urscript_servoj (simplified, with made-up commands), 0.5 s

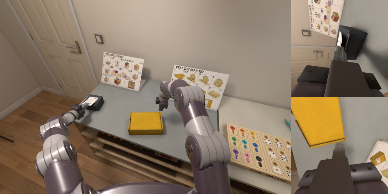R joints -7 50 13 64 2 45 -85, 605 -112 144, 14 5 -99, 99 0 14, 0. L joints 36 82 11 46 -70 -53 -49, 689 441 100, 93 -25 -27, -27 5 -96, 0. Torso joints 739. Base. Camera 27 1 819, 72 -1 -70, -1 -100 0
right: servoj([-0.1268, 0.8761, 0.2310, 1.1143, 0.0429, 0.7771, -1.4804])
right: rq_move(255)
left: servoj([0.6333, 1.4247, 0.1944, 0.7963, -1.2261, -0.9282, -0.8479])
left: rq_move(254)
set_torso([0.739])
set_base([0.000, 0.000, 0.0000])

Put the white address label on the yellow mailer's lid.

right: rq_move(252)
left: servoj([0.5469, 1.0585, 0.4555, 1.1354, -0.9301, -1.0445, -1.1637])
left: rq_move(249)
